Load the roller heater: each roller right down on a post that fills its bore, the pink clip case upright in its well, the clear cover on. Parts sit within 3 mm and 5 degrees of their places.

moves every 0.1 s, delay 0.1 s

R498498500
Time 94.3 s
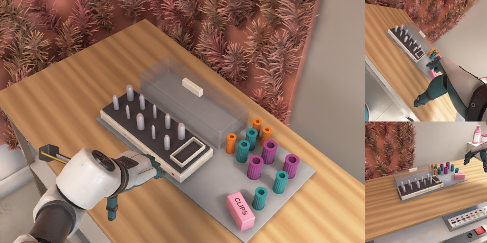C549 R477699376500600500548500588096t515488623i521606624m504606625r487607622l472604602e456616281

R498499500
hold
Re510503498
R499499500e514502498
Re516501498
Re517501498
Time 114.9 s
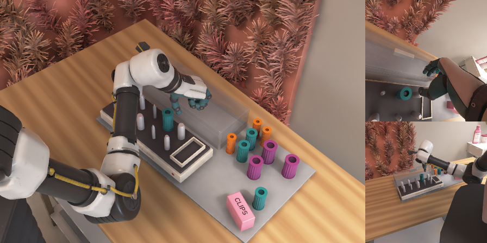C549 R510731462500600500589500546040t515519624i524575625m506575625r490541563l478539557e470704375

R551505494501485500500l500500502
R552505494501485500500r500499501
R551506494501485499500r500499501
R552506494501485499500
R551507494501485500500
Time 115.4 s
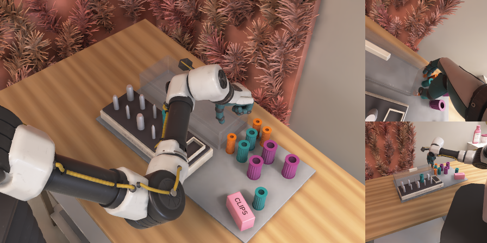C549 R537735460500600500573500568040t515520624i524575625m506575625r490540565l478539560e489691367

R548508495501486500500
R539510496500488499500
R525511497500491499500
R511507499
R502502499
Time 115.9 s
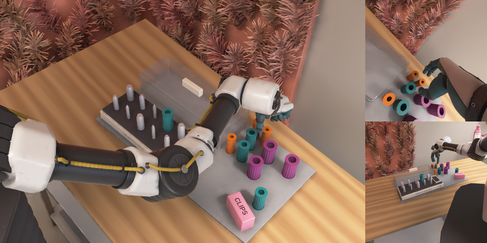C549 R560741458499600500556501583040t515520624i524575625m506575625r490540566l478539560e494682377

hold
hold
hold
hold
hold
R498498499
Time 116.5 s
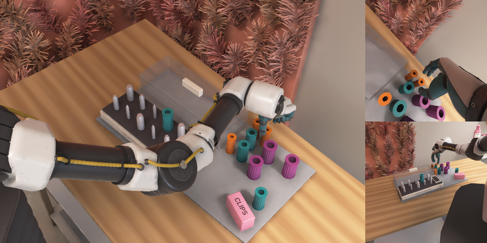C549 R561742458500600500555500583040t515520624i524575625m506575625r490540566l478539560e493682378

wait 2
R498506498t500504500i500496500m500496500
R498513498
R498514498t500504500i500496500m500496500
R499508499t500503500i500496500m500496500
Rt500503500i500496500m500496500
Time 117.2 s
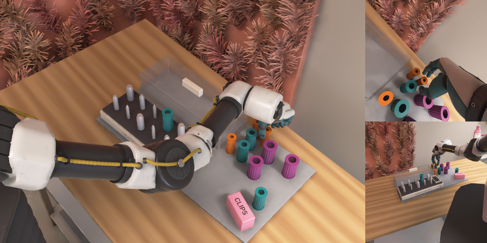C549 R561747457500600500555500583033t515523624i524571625m506571625r490540566l478539560e492683380

R498499499t500503500i500496500m500496500
Rt500503500i500496500m500496500
Rt500503500i500496500m500496500
Rt500503500i500496500m500496500
Rt500498500i500495500m500496500
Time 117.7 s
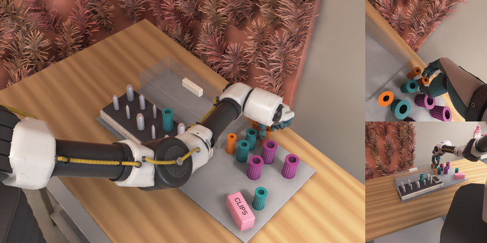C549 R561748458500600500555500583022t515527624i524564625m506565625r490540566l478539560e491683381

Rt500501500i500499500m500501500
R498495499t500509498i499498499m500498499r500500499l501500499
R498484498t501518495i499496498m500495498r500500497l501500497
R499470498t501514496
R498457499i499493498m499493497r500500497l501500497
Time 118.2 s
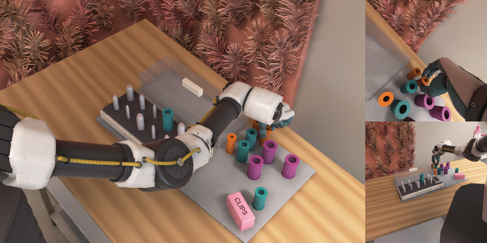C549 R560747458500600500555500583020t515529624i524563625m506563625r490540565l479539559e492683380

R496450499m499492497r500500497l501501497
R489452500t502513497i499492498m499491497
R480460502t502516496i499491498m500491497r500500497l500500498
R467473505t502518494i498491497m500491496l500500498
R456482507i498491497r500501497l500500498
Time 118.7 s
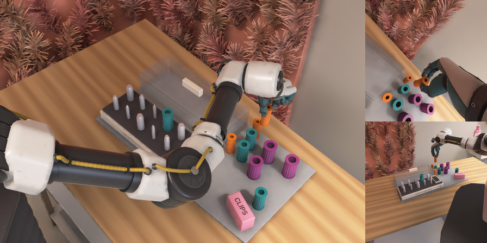C549 R557724458500600500555500583017t515530624i524562625m506562625r490540560l479540554e500677369

R449490507t502518494l500501498
R446494508
R445496509
R445497509r499501499l500501499
R445497509500499500500
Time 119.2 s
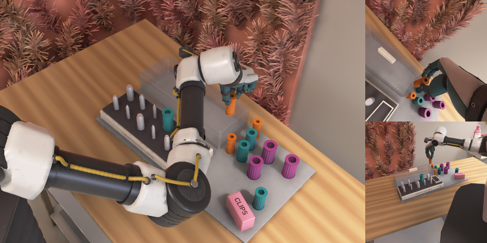C549 R531719462500600500555500583017t515530624i524562625m506562625r490541557l479540552e498681363

R445497509
R445496509r500502499
R445496509
R445497509
R446497509
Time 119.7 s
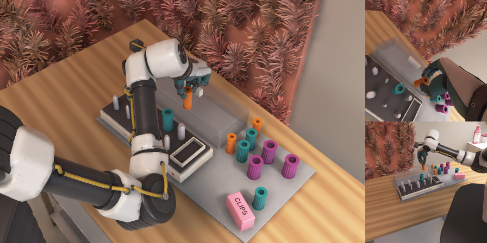C549 R503718466500600501555499584017t515530624i524562625m506562625r490543556l478541551e481698370

R445497509
R446497508
R447501508
R451505508
R463511505
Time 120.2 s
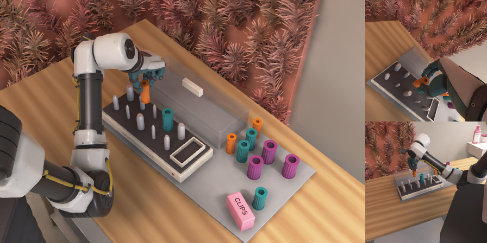C549 R475717470500600501555499584017t515530624i524562625m506562625r490543556l478541551e449710382

R478514503
R490511500
hold
hold
hold
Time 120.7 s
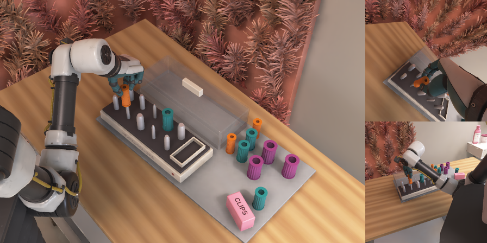C549 R465723472500600500555500584017t515530624i524562625m506562625r490543556l478541551e435712383

R499500501
R499503502
R499506501
R499508500
R499513499
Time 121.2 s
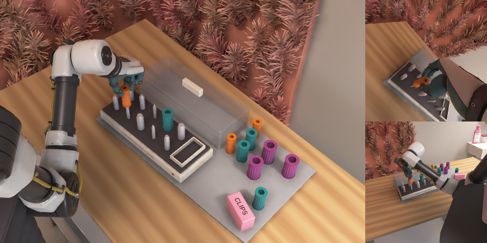C549 R465725473500600500555500584017t515530624i524562625m506562625r490543556l478541551e435712382

R499518499
R499521498
R499521499
R499517499
R499512499
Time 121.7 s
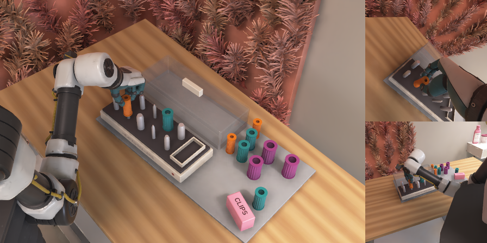C549 R465734472500600500555500584017t515530624i524562625m506562625r490543556l478541551e435713378

R499506499
hold
hold
R499498500t501513497i499493498m500494498
Rt500505499i500498499m500498499
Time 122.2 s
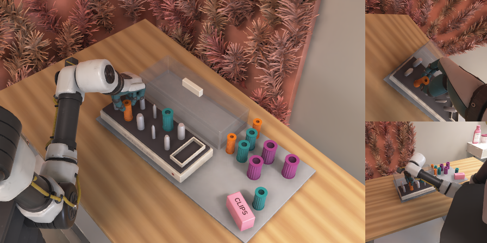C549 R465738472500600500555499584017t515530624i524562625m506562625r490543556l478541551e435714377

R499497500t500499500i500501500m500501500
R499495499t500497500i500503500m500503500
R500487499500501500500t500495500i500505500m500505500
R505478498500503500500t500487500i500515500m500514500r500498504l500500503
R520478496500507500500t500490500i500512500m500512500l500499503
R536485493500511500500r500498507l501498506
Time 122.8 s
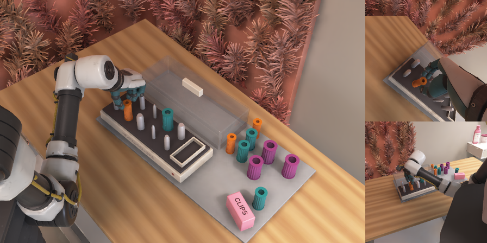C549 R466734472500600500556500583032t515523624i524569625m506570625r490543557l478541552e436713378

R548494489500514500500r500500504l500499503
R554499487500516500500r500500504l500500503
R556502487500516500500l500500502
R556502487500516500500r500500502
R556502487500516499500
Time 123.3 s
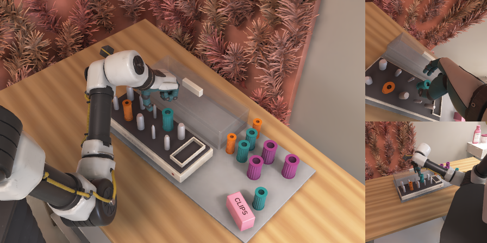C549 R490731467500600500574500567046t515516624i524577625m506578625r490541564l478540557e457709376

R555502488500516499500r500499501l501500501
R555503488500516499500r500499501
R556502487500516499500
R555502487500516500500
R555502488500516500500
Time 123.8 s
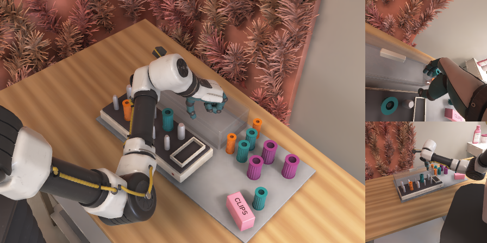C549 R520733461500600500591500542046t515516624i524577625m506578625r490540566l479539559e476701374

R554505488500516499500
R551509488500515499500
R538515491500513499500
R523518494500509499500
R509512497500505499500
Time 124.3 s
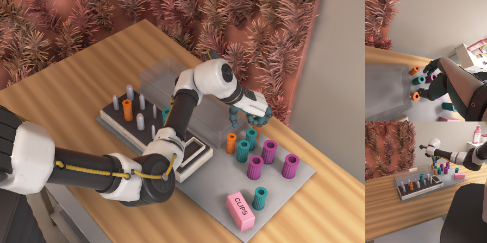C549 R547738456499600500599501516046t515516624i524577625m506578625r490540566l479539559e483693380

hold
hold
hold
R499507500t500505500i500495500m500496500
R499514500
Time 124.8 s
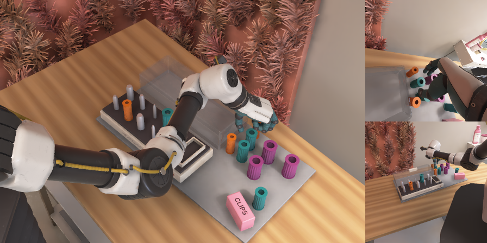C549 R550742455500600500599500512046t515516624i524577625m506578625r490540566l479539559e482692382

R498515500t500505500i500495500m500496500
R499508499t500504500i500495500m500496500
R499503499t500503500i500495500m500496500
Rt500503500i500495500m500496500
R498498499t500504500i500495500m500496500
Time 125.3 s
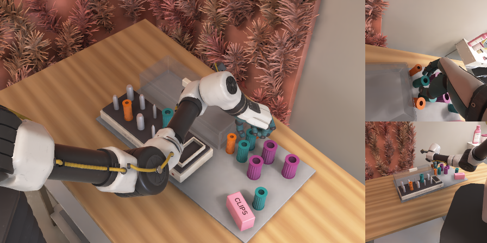C549 R550748455500600500599500512032t515523624i524569625m506571625r490540566l479539559e480693384

Rt500504500i500495500m500496500
Rt500504500i500498500m500496500
Rt500499500i499500500m500496500
Rt500502500i499498500m501500500
R499496499t501510498i499494499m500498499r500500499
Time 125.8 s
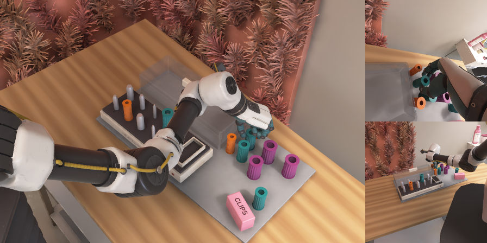C549 R550748455500600500599500512026t515525625i524566626m506566625r490540566l479539559e480693384

R499485499500499500500t501517496i499491498m500495498r500500497l500500497
R498471499500497500500t501515496
R493458498500495500500t502515496i499490497m500493497r500500497
R486453497500493500500t502516496m500492497r500500497l501501498
R477456495500492500500t502518495i498489497m500491497l501501498
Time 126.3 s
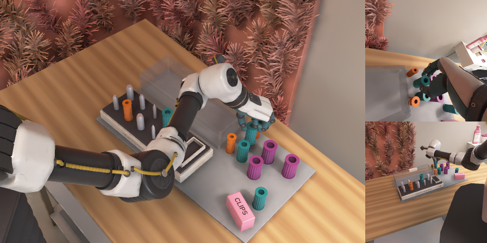C549 R549738455500600500599500516023t514527624i524565626m506566625r490540563l479540556e484692379

R470462494500492500500t503520494i498488496m499491497r500500497l501501498
R462471493500492500500l500500498
R456477493500491501500r500501497l500500498
R449484492499491501500l500500498
R446489492499491501500
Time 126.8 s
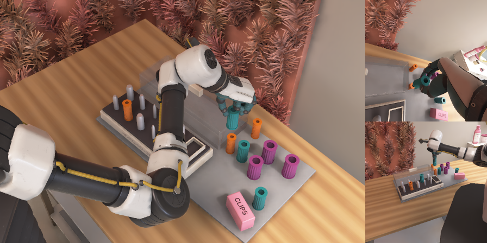C549 R533721452501600501595499530022t514527624i524564626m505565625r490540559l479541553e490690366

R445494492500491501500r500501499l500501499
R444496492500491501500
R445500491500491500500
R447504492500491500500r499501499
R459510494499492501500
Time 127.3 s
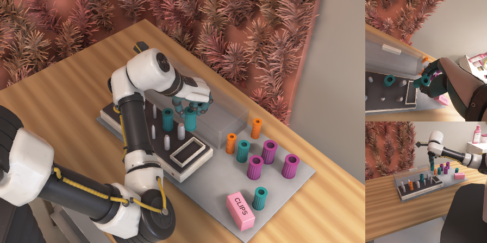C549 R505718447501600501589499545022t514527624i524564626m505565625r490542557l478542551e482699360

R472513497499494501500
R487509499
hold
hold
hold
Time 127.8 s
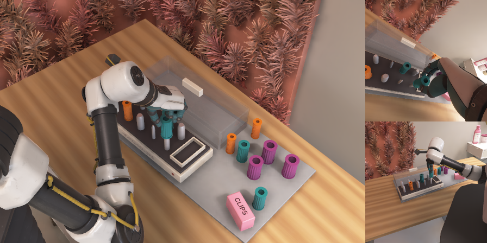C549 R493723445500600500585500552022t514527624i524564626m505565625r490542556l478542551e469707358

hold
R498498500
hold
R498499501
hold
hold
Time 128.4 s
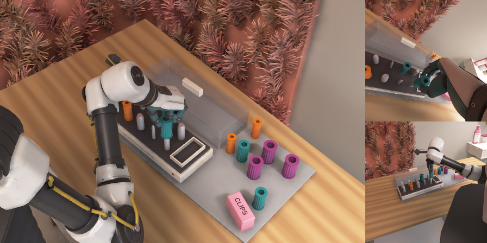C549 R493723445500600500585500552022t514527624i524564626m505565625r490542556l478542551e469707358

hold
R499504501
R498510501
R498516501
R499519500
R499521500
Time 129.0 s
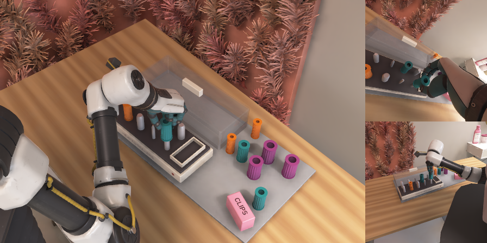C549 R493726446500600500585500552022t514527624i524564626m505565625r490542556l478542551e467708358

R499521500
R499518500
R499512500
R499506500
hold
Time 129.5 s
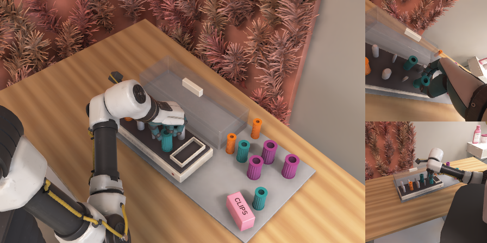C549 R493737446500600500585500552022t514527624i524564626m505565625r490542556l478542551e463710355

hold
hold
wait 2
R500499500
hold
hold
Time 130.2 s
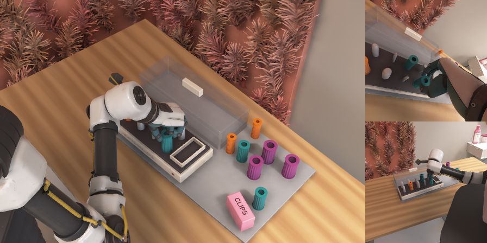C549 R493738446500600500585500552022t514527624i524564626m505565625r490542556l478542551e463710355

hold
Rt502511498i499494499m500496499
R499498500t500499500i500499500m500499500
Rt500498500i500502500m500502500
R499496501t500496500i500504500m500504500
R500488501t500493500i500511500m500509500r500499502l500499502
R503479501r501497503l500498504
R515480502t501497500i499505500m501504500r500499506l500499503
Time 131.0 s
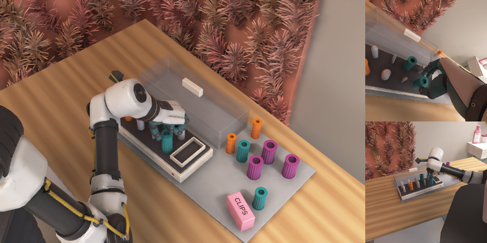C549 R493735446500600500585500552037t514520625i525572626m505572625r490541557l478541552e464710355

R529487504r500499504l501498503
R542496505r500500503l501498503
R549502506r500500502
R551505506r500500502
R550506507r500500502l500500501
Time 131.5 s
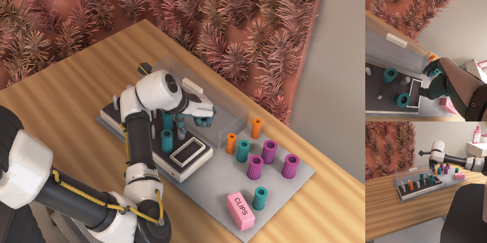C549 R513732448500600500585500553040t515519625i524574626m506574625r490540563l479538557e482699355

R548509506r500500502
R545513506l500501501
R534517504r500500501
R520518503l500501501
R507513501
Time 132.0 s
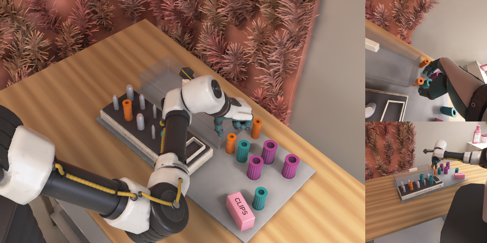C549 R535739451499600500585501552040t515519625i524574626m506574625r490540565l478539559e490692360

hold
hold
R499498500
R499500500t500506500i500493499m500495500
R499507500
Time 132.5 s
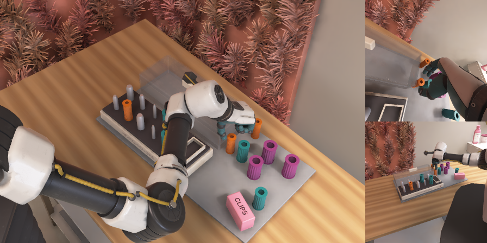C549 R536742451500600500585500553040t515519625i524574626m506574625r490540566l478539559e488693361

R499513500t500505500i500494500m500495500
R499513499t500505500i500496500m500495500
R499508500t500505500i500496500m500495500
R499503500t500505500i500495500m500495500
Rt500505500i500495500m500495500
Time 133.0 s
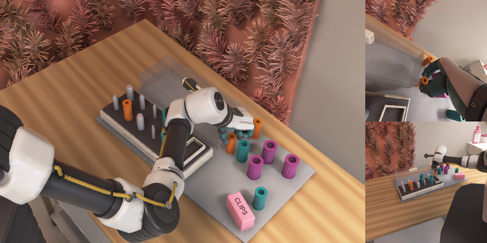C549 R537748451500600500585500553022t515528625i524565625m506565625r490540566l478539559e486695362

Rt499500500i500495500m500495500
Rt500503499i500499499m500499499
Rt501511497i499496499m500497499r500501499l501500499
Rt502520494i499494498m499495497r500500497l501500497
Rt502522493i498490497m499491496
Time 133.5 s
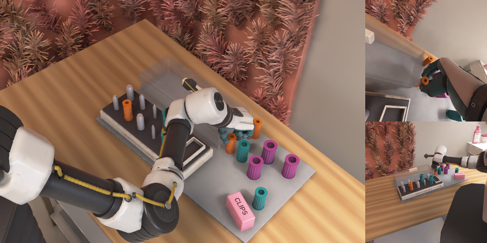C549 R536748451500600500585500552018t515530624i524562626m506563625r490540565l479539559e485695362

R499496499r500500497l501500497
R499484500i498489496m500490496r500500497l501500498
R499468500500502500500r500500497l500500498
R499452500500504500500r500500497l500500498
R499445500500506500500
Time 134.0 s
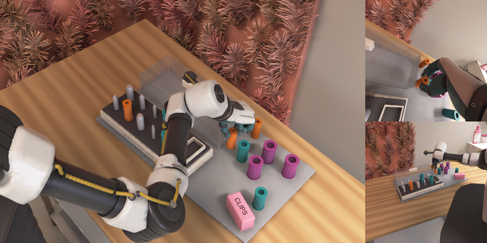C549 R536739451500600500586500551016t515531624i524562625m506562625r490540560l479539554e488693361

R498445500500506500500r500501497l500501498
R495450502500506500500
R484465506500505500500
R471479512500505500500r499501499l500501499
R458492518499505500500
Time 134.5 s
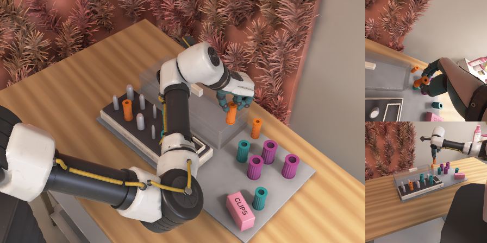C549 R534717452500600501590499543016t515531624i524562625m506562625r491541557l479540552e496684362

R450498522499506500500
R445500524499506500500r500502499l500501499
R444500524500507500500
R445500523500507500500
R446501522500506500500
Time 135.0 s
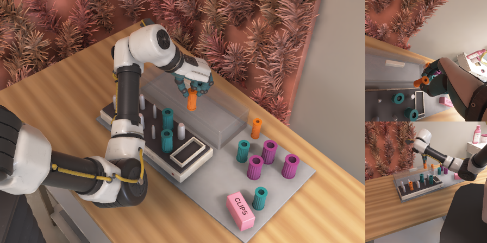C549 R506716464500600501595500531016t515531624i524562625m506562625r490543556l478542551e470701382

R449502520500506500500
R455505517500506500500
R469512512500505500500
R483518506500503500500
R493514501
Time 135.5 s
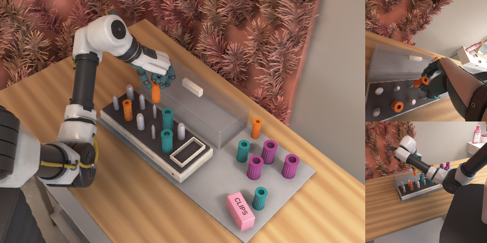C549 R485719473500600500598500522016t515531624i524562625m506562625r490543556l478542551e443704396

hold
R499499499
hold
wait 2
R499497499
hold
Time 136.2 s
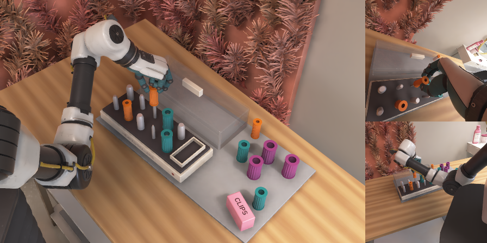C549 R484723473500600500598500521016t515531624i524562625m506562625r490543556l478542551e441705395

hold
R499498498
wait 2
R500504500
R500510500
R500516499
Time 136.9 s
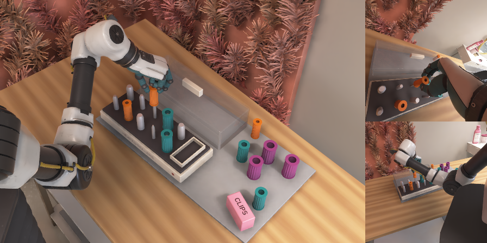C549 R484724473500600500598500521016t515531624i524562625m506562625r490543556l478542551e441705395

R499518499
R498520499
R498521499
R498517499
R499512499
